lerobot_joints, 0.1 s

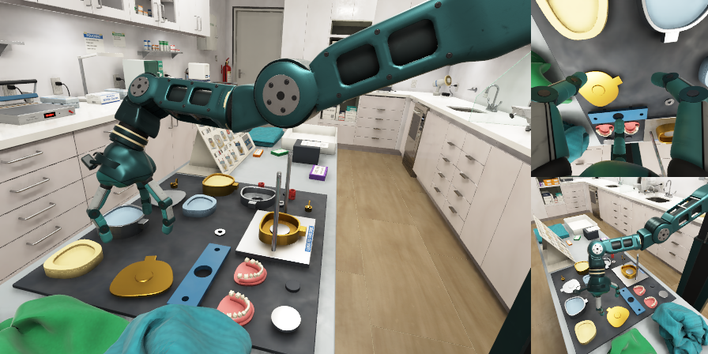R joints 17 56 35 34 -79 115, 643 -119 977, -11 0 -99, -68 -73 8, 104, tips 0 -61 153, 52 30 152, -52 30 152. Torso joints 767. Base. Camera 362 345 1287, 8 -92 -38, -99 -11 5
{"j1.pos": 17.4, "j2.pos": 56.5, "j3.pos": 34.6, "j4.pos": 34.0, "j5.pos": -79.4, "j6.pos": 114.6, "grip.pos": 71, "thumb_x.pos": 0.0, "thumb_y.pos": -61.1, "thumb_z.pos": 152.8, "index_x.pos": 52.1, "index_y.pos": 30.1, "index_z.pos": 152.3, "middle_x.pos": -52.0, "middle_y.pos": 30.0, "middle_z.pos": 152.2, "t1.pos": 767.0, "forward.pos": 0.0, "left.pos": 0.0, "turn_left.pos": 0.0}

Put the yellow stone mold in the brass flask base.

{"j1.pos": 14.2, "j2.pos": 55.4, "j3.pos": 38.7, "j4.pos": 25.6, "j5.pos": -70.5, "j6.pos": 136.3, "grip.pos": 71, "thumb_x.pos": 0.0, "thumb_y.pos": -61.1, "thumb_z.pos": 152.9, "index_x.pos": 52.1, "index_y.pos": 30.4, "index_z.pos": 152.1, "middle_x.pos": -52.1, "middle_y.pos": 30.4, "middle_z.pos": 152.2, "t1.pos": 767.0, "forward.pos": 0.1, "left.pos": 0.0, "turn_left.pos": 0.0}
